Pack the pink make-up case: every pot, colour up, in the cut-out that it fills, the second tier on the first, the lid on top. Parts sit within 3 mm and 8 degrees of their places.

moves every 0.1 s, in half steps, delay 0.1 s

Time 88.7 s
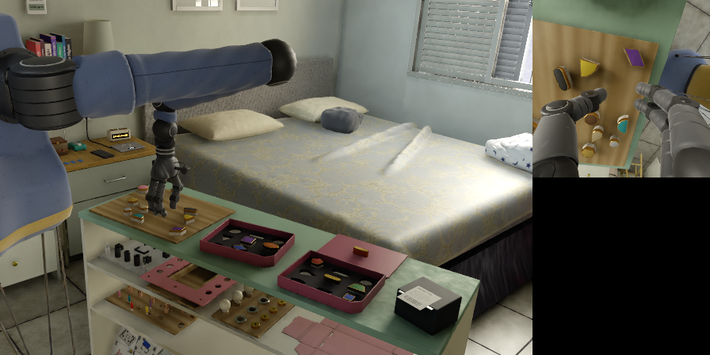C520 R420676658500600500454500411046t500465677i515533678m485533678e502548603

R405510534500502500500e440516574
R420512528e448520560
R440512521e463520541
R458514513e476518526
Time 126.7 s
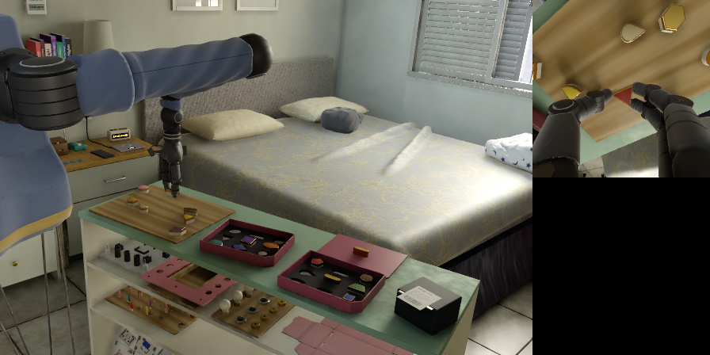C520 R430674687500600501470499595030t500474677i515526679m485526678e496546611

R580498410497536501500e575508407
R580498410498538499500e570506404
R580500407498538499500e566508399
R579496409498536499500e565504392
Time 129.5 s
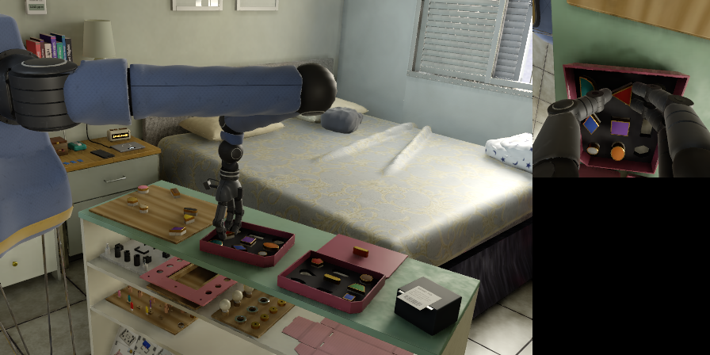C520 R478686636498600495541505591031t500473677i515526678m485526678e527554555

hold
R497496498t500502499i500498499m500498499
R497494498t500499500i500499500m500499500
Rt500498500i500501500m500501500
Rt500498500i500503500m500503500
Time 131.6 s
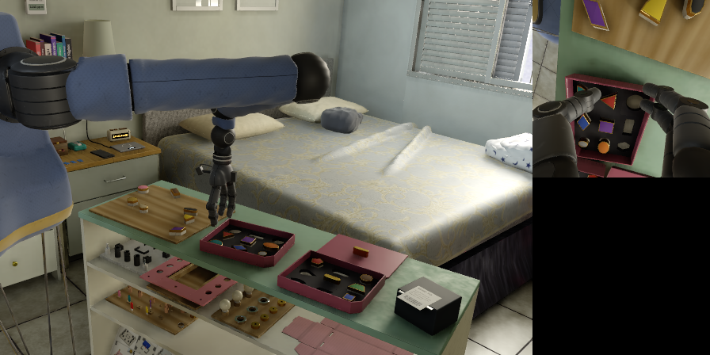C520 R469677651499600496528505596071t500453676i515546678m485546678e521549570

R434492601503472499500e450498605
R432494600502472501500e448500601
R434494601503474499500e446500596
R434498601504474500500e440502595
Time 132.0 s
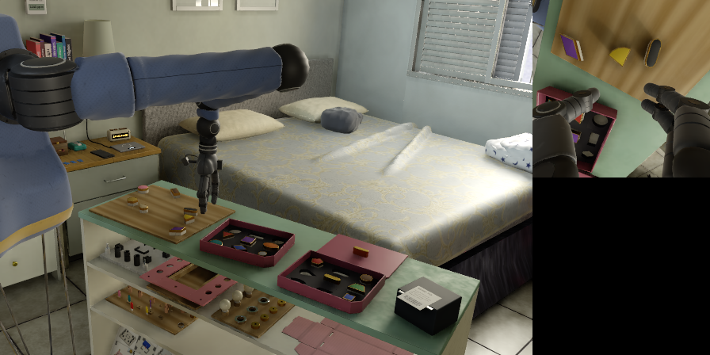C520 R457675670500600496510504599072t500452676i515547678m485547678e513548587

R435500599503472499500
R435496599504472500500
R432498600504472500500
R435496599504474500500e424500581
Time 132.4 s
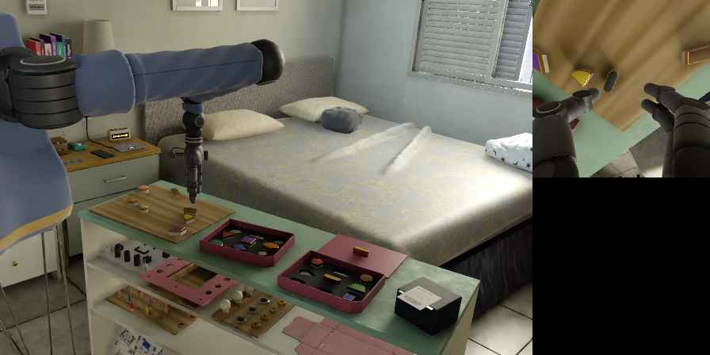C520 R443676692500600497490503599072t500452676i515547678m485547678e499548608

R434500601503474499500
R438504598503474499500
R445510586504476500500
R454512570504480500500e431514553
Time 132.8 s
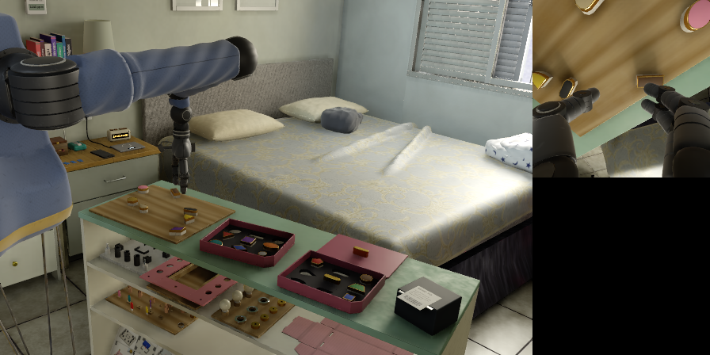C520 R429677714500600498470502595072t500452676i515547678m485547678e481549626

R466514552503486499500
R475512536502490501500
R486508517
R494504503503498499500
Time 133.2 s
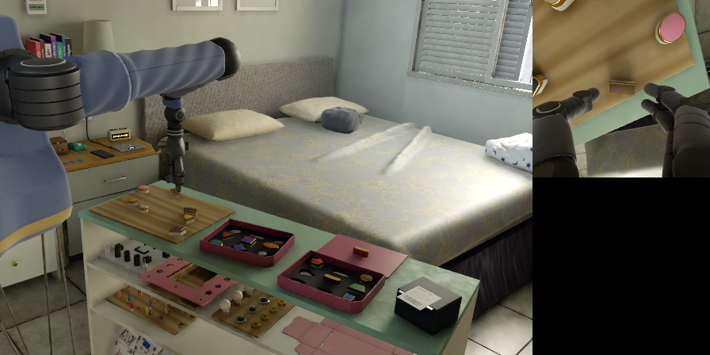C520 R422680724500600499461501592072t500452676i515547678m485547678e469551635

R498502499
hold
hold
R498498499
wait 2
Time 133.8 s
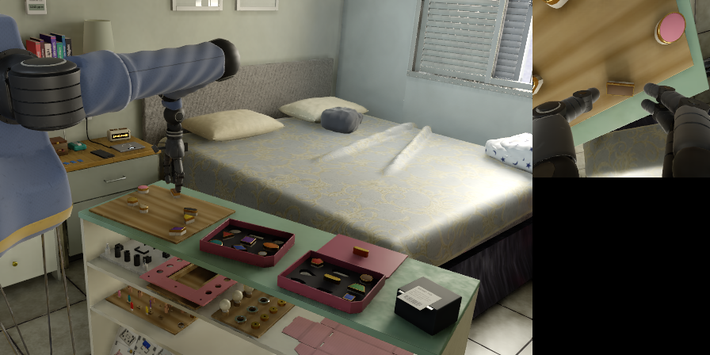C520 R422681724500600500460500592072t500452676i515547678m485547678e468552635

hold
R499508497500502500500t500504500i500496500m500496500
R499518497500504500500t500505500i500495500m500495500
R499524497500504500500t500505500i500495500m500495500
R498522499t500505500i500495500m500495500
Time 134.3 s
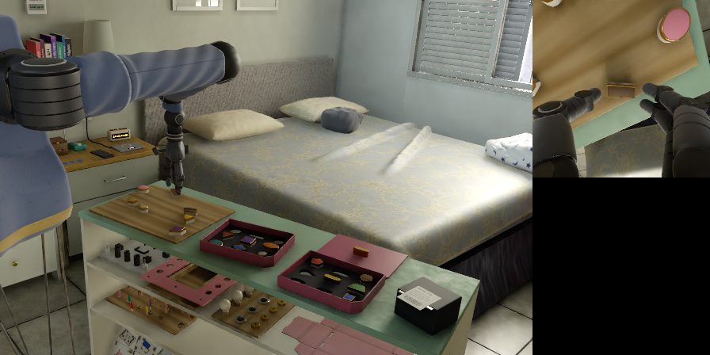C520 R423684724500600500462500592065t500456676i515543678m485543678e469554635

R497516498t500505500i500495500m500495500
R497508498t500505500i500495500m500495500
R498502499t500505500i500495500m500495500
Rt500505500i500495500m500495500
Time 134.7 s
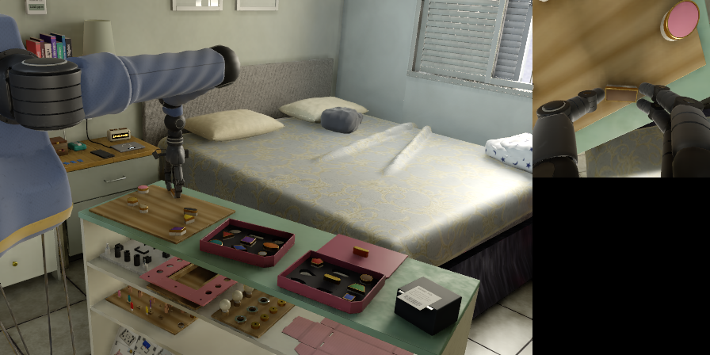C520 R423687724500600500462500593054t500461676i515538678m485538678e468556635

Rt500505500i500495500m500495500
Rt500501500i500499500m500499500
Rt500505499i500496499m500496499
Rt500509498i500494498m500493498
Rt500510497i500492498m500492498
Rt500511497m500492498
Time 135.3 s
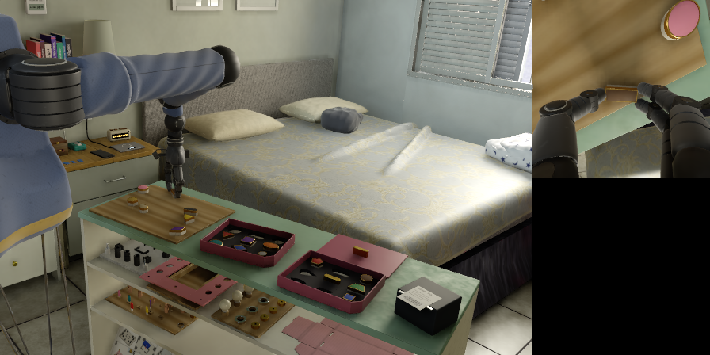C520 R423687724500600500462500593049t500464677i515536678m485535678e468556635

R496496500i500492499
R496484500t500510498
R499468497
R511452485500496500500e518466489
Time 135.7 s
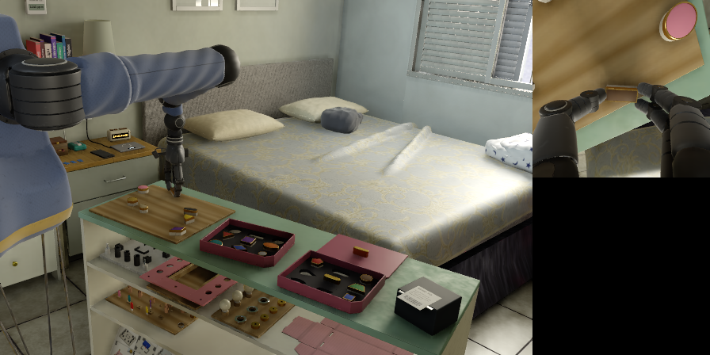C520 R423684724500600500462500593049t500464676i515536678m485535678e469555635

R525444473500492500500
R541450456500488500500
R555468439498486499500
R573478424498480499500e568472440
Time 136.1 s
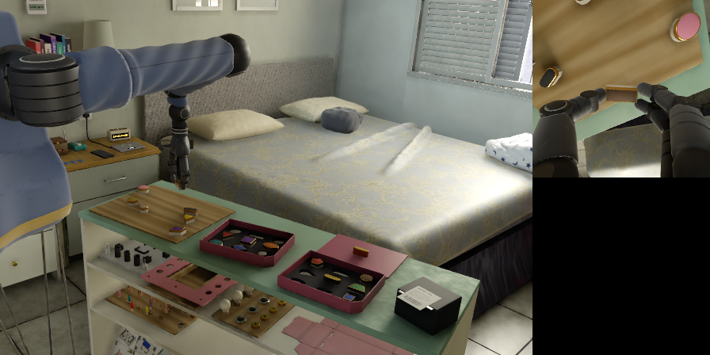C520 R430676717500600501456500590049t500464676i515536678m485535678e476547629

R581488413499476502500e575470428
R588494405499476502500
R588494405499476502500
R588498405498476499500e571488414
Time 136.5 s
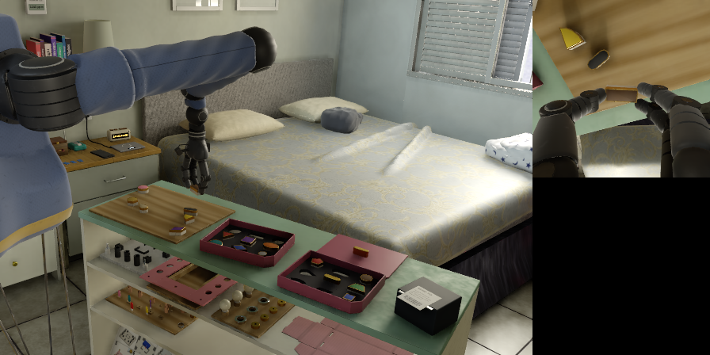C520 R448674698500600501441499581049t500464676i515536678m485535678e493541613

R588498405498476499500e565484413
R587496407498476499500e559482412
R588498405497476501500e557486406
R588496405497476501500e551484405
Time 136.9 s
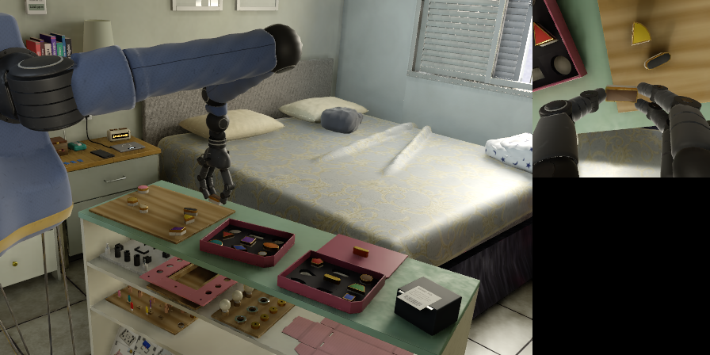C520 R471674675500600501426500567049t500464676i515536678m485535678e511536588

R587498407500476500500e548488403
R588502405500474500500e544492401
R586506408498476499500e541504403
R575510420498480499500e540532405
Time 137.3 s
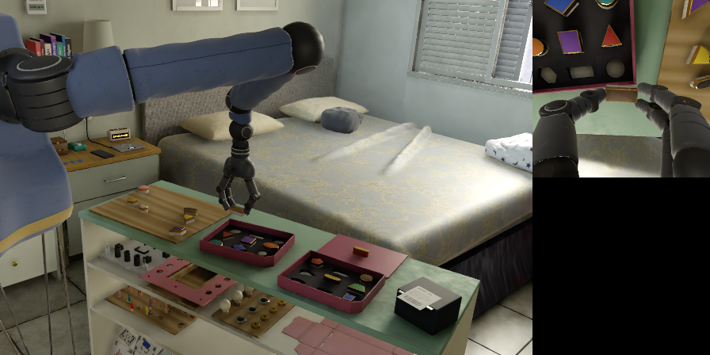C520 R490675655500600501415499552049t500464676i515536678m485535678e521534565

R561514433498482499500e533536417
R545516449498486499500
R530512467498492499500
R513508485
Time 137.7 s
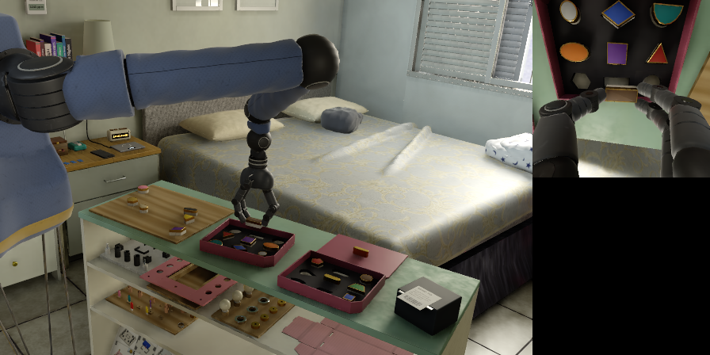C520 R501678644500600500410500543049t500464676i515535678m485535678e526538553

R503506495
hold
hold
hold
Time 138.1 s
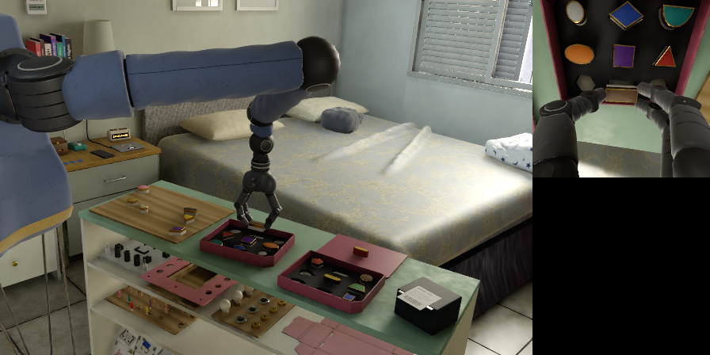C520 R502679643500600500410500543049t500464676i515535678m485535678e526539552

R497508496501498498500t500508498i500493498m500494499
R500518496t500507499i500494499m500495499e506528490
R500522496t500506499i500495499m500496499e507540492
R499520497t500505499i500496499e505536496
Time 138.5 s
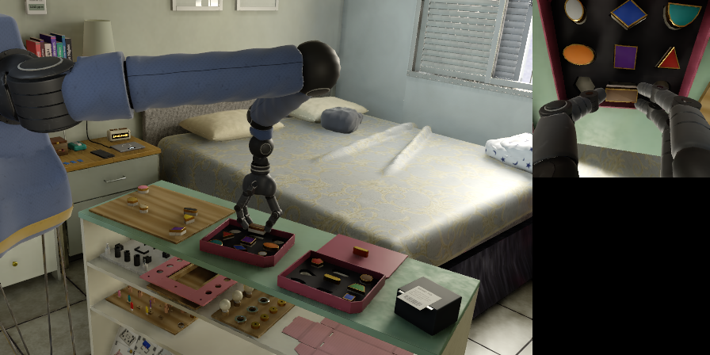C520 R503682642500600500409500542049t500464676i515535678m485535678e527542551

R497516501m500497500
R496512500t500505499
R497504501i500496499
R496504500t500504499
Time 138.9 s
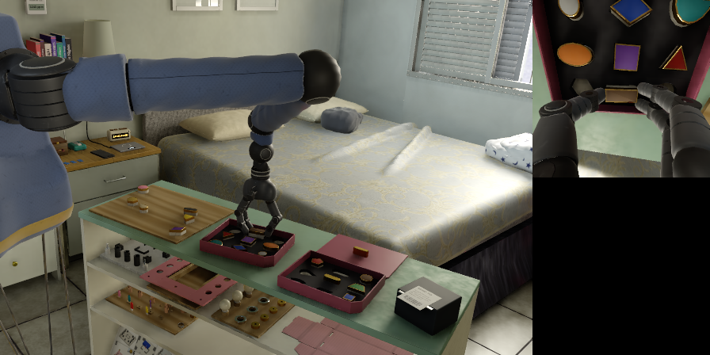C520 R503686642501600500409501542049t500464676i515536678m485536678e527546551

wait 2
Ri500497499
Ri500497500
Rt500503500i500498500m500498500
R498498499t500501500i500499500m500499500
R498496499t500499500i500501500m500501500
Rt500498500i500502500m500502500
Rt500496500i500503500m500503500
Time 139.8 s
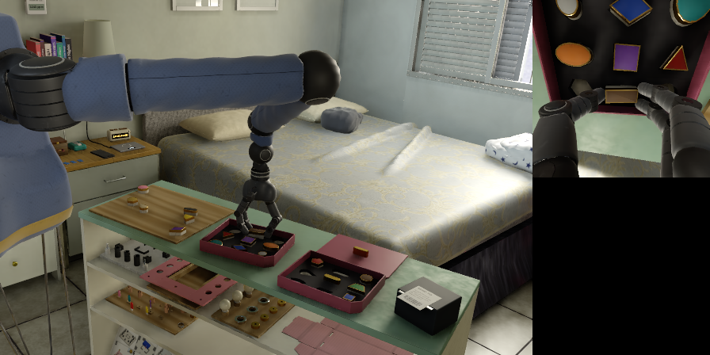C520 R503686642501600500409500542051t500463676i515537678m485536678e527547551

Rt500496500i500504500m500504500
R497492498i500502500
R496480500
R497468501
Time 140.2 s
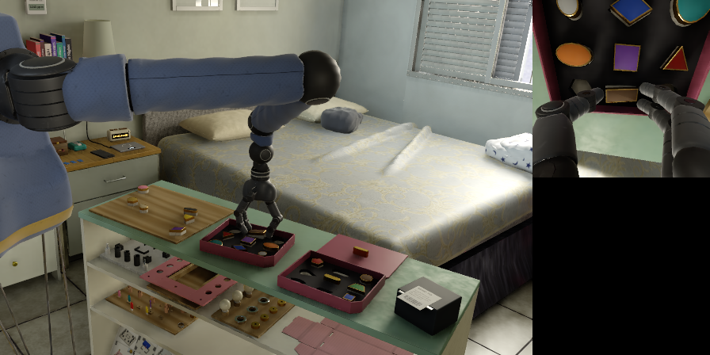C520 R503686642500600500409500542059t500459676i515540678m485540678e527547551

R497464501t500499500i500501500
R498468499
hold
R498492499
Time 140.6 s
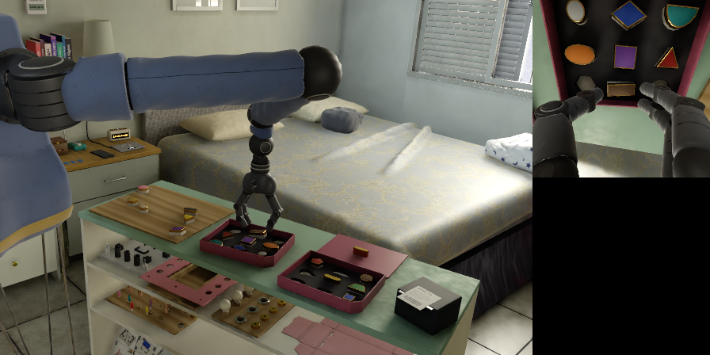C520 R502680642501600500409500542060t500458676i515541678m485541678e527544549

hold
hold
hold
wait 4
R496492500503500506500t500496500i500504500m500504500
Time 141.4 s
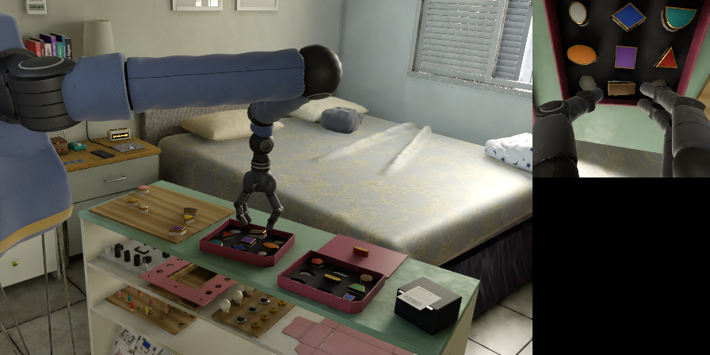C520 R503679642500600500409500542060t500458676i515541678m485541678e527543549

R494488499505500512500
R494482499508498518500
R492478502511498522500t500498500i500502500
R493482501510498519500
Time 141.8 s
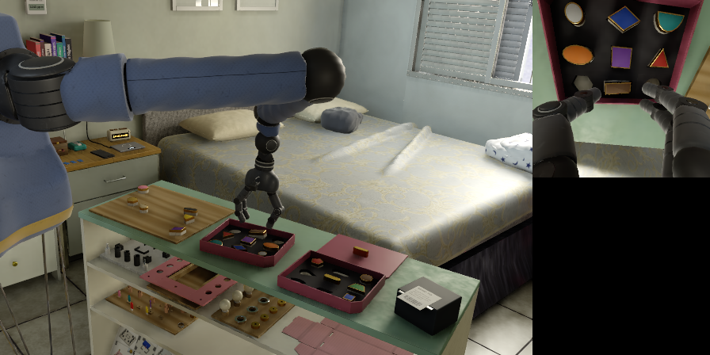C520 R502677642490599504409489541067t500454676i515544678m485544678e529544543

R494486499507498516500e504506472
hold
hold
hold
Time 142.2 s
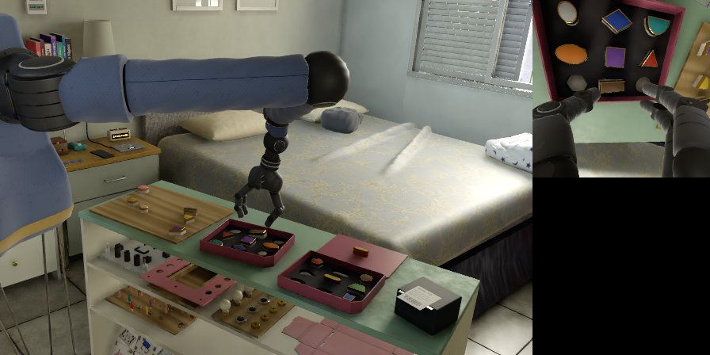C520 R501675642481598508410480539068t500454676i515545678m485544678e530545537

hold
R498512499
R499526497
R497524498
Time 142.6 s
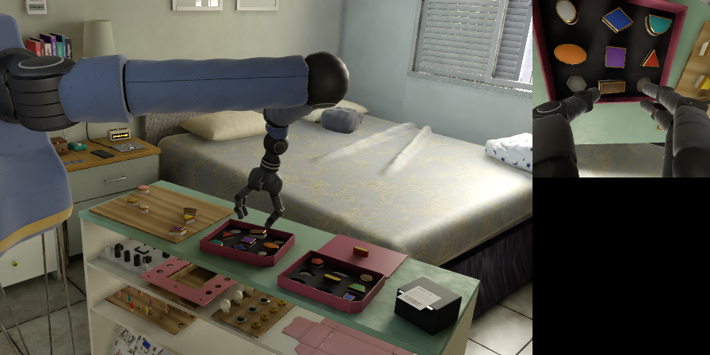C520 R501677642481598508410479539068t500454676i515545678m485544678e530546537

R492512502
R491504504
R490502501
R493500501
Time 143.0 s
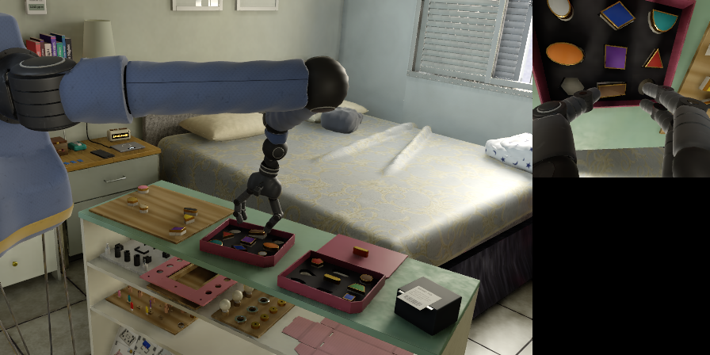C520 R500680643481598508410479539069t500454676i515545678m485544678e530548538

R493500501
R493500501
R492500502
R495500502
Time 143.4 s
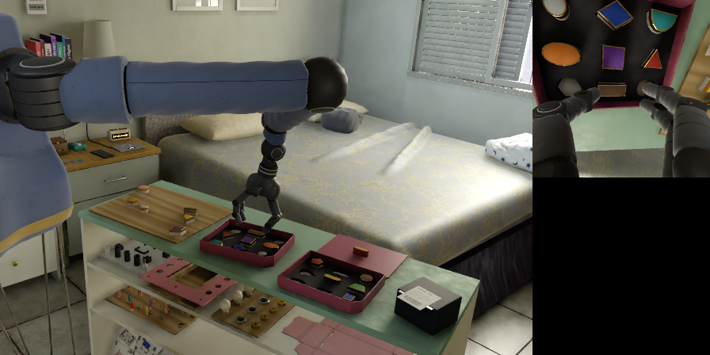C520 R499681643481598508410479539069t500454676i515545678m485544678e530548539

hold
hold
hold
R501492498
R505486496
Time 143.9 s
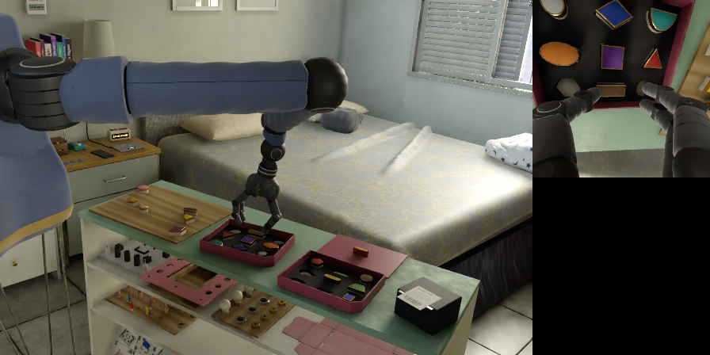C520 R499681643481598508410479539069t500454676i515545678m485544678e530549539

R506478494
R505470496
R501466498
R498468499e499482497
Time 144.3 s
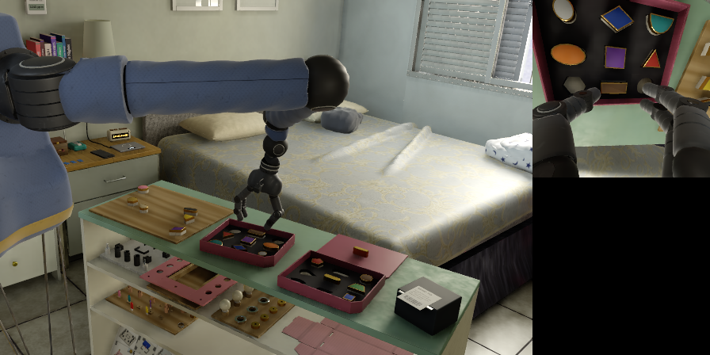C520 R500677642481598509410479539069t500454676i515545678m485544678e530547537

R498480499e499486502
R497490501e500498500
R497494501
hold
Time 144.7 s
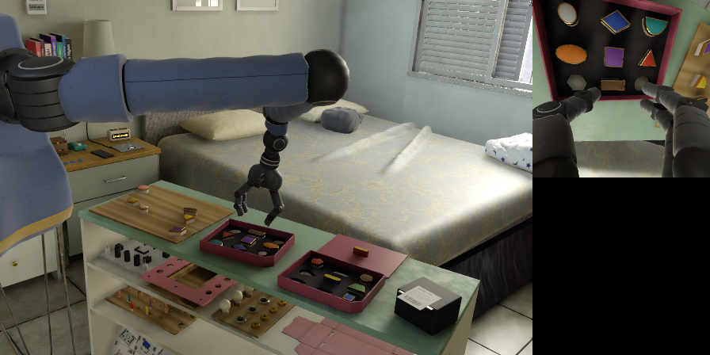C520 R500673642481598508410479539069t500454676i515545678m485544678e530544536

hold
hold
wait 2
R482498508500498500500t500505500i500495500m500495500
R462498518498494499500
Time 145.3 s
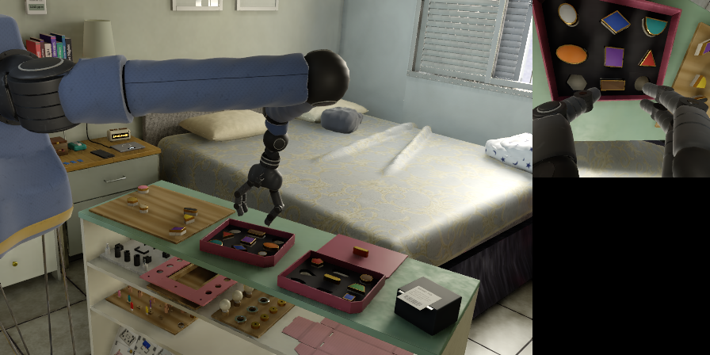C520 R500673643481598508410479539069t500454676i515545678m485544678e530544536

R442498529499490497500t500505500i500495500m500495500
R424498537500486496500t500501500i500499500m500499500e487496568
R405498547498482495500t500504500i500497500m500497500
R388498556498480495500t500502500m500498500
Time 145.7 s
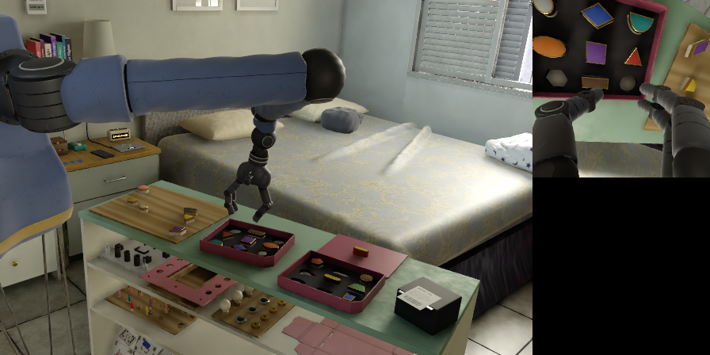C520 R487673650483598506407482531059t500458676i515540678m485540678e527543552

R383502558498478495500t500503500m500497500e465502611
R380498559498478495500t500501500m500499500e459496614
R383498558499478493500e450498617
R383498558499478493500e448500613
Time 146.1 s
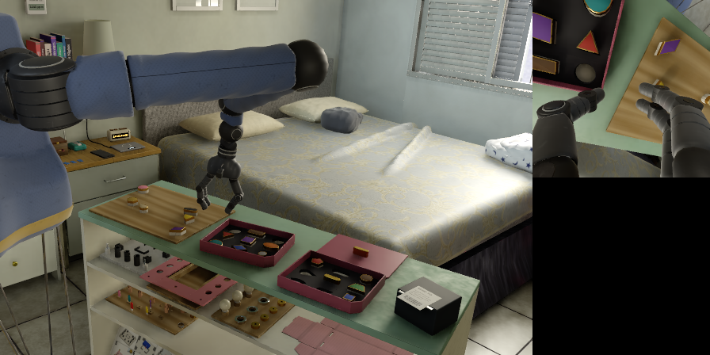C520 R462674662486599502402486516054t500461677i515538678m485537678e518542577

R382500560500478496500e438502614
R382500560500480496500e433502611
R383500558501480494500e429504607
R383498558501478494500e420504606
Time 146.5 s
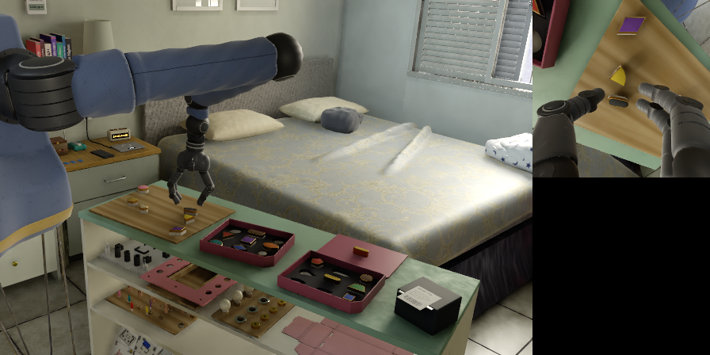C520 R440675674490600500401490502054t500461677i515538678m485537678e507542596

R383500558501478494500e416502600
R382500560501478494500e407506599
R384504559501478494500e404508593
R385508557503478495500e401512587
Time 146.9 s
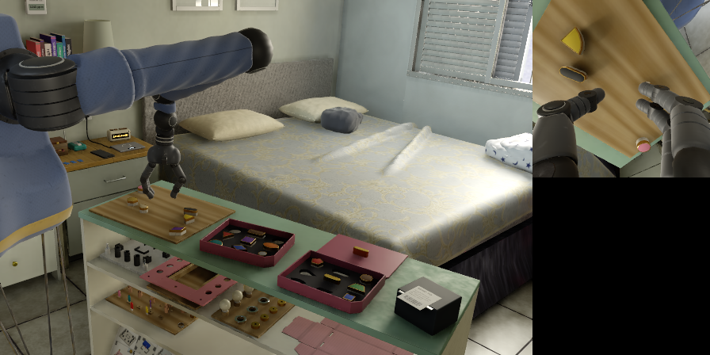C520 R415675686495600499401495486054t500461677i515538678m485537678e488542619

R397514548503482495500e409514573
R413514541502486497500e422512557
R438514529502488497500
R456512521503492499500
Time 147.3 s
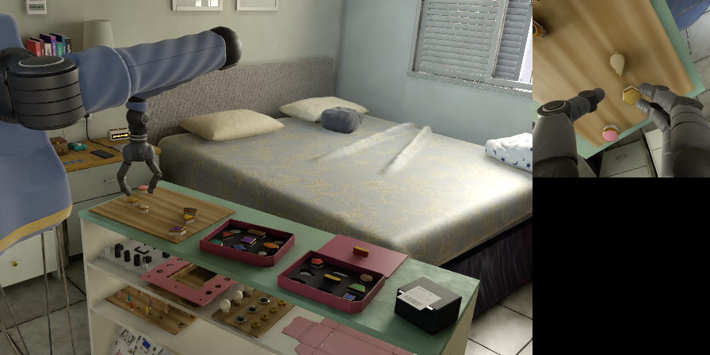C520 R393678697499600499404499472054t500461677i515538678m485537678e468544635

R476508510503496499500
R492504502
R498502499
hold
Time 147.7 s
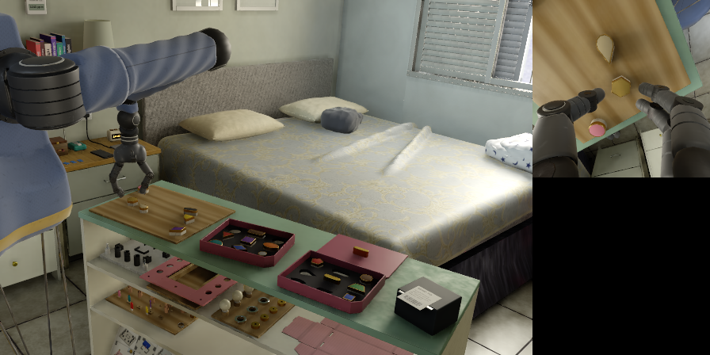C520 R387680700500600500405500468054t500461677i515538678m485537678e462545639

hold
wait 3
R498500499
hold
hold
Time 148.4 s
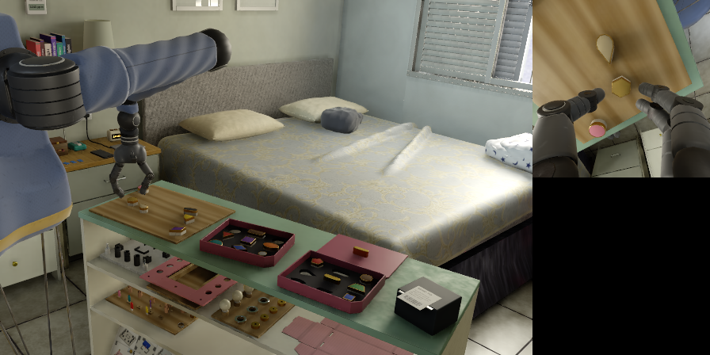C520 R387681700500600500405500468054t500461677i515538678m485537678e462546639

hold
R498508495t500505500i500495500m500494500
R500518491
R501524494t500505500i500495500m500494500
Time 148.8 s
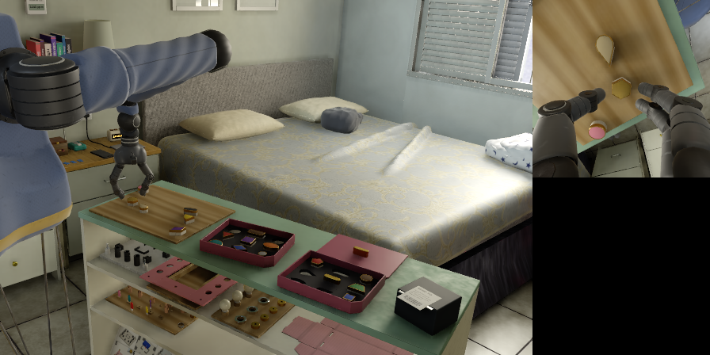C520 R387683700500600500405500468049t500463677i515536678m485535678e462546639

R499524497t500505500i500495500m500494500
R497516498t500505500i500495500m500494500
R496508500500502500500t500505500i500495500m500494500
R497502501t500505500i500495500m500494500
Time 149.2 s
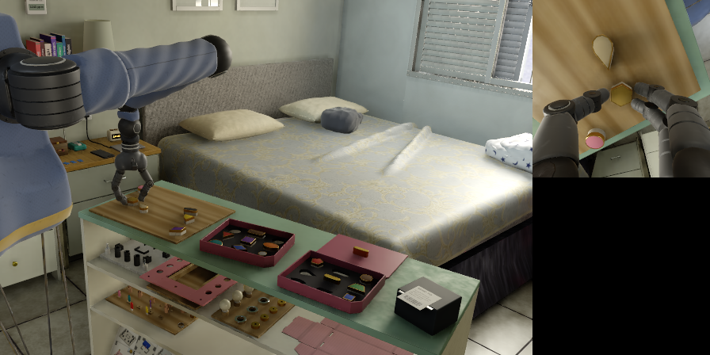C520 R388687699500600500405500469037t500470676i515530678m485528678e462550639

R498500499500500500500t500500501i500495500m500498500
Rt500499500i500495500m500499499
Ri500495500
Rt500504499i500499500m500497499
